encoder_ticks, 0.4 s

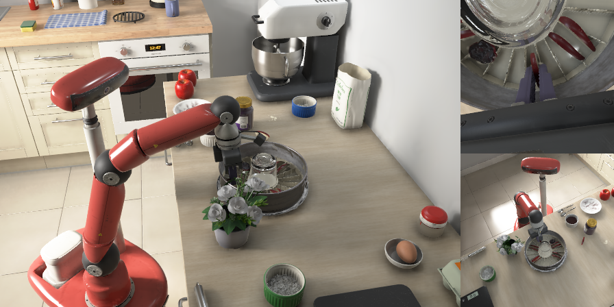R joints -27 9 13 59 -2 107 -4, 398 262 936, 6 6 -100, 68 -73 0, 8. Torso joints 194. Camera 952 -533 1706, -47 67 -58, 82 57 -1
1739,2156,2198,2721,2025,3260,2007,8,194

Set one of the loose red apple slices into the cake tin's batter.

1738,2158,2198,2718,2025,3262,2008,19,194
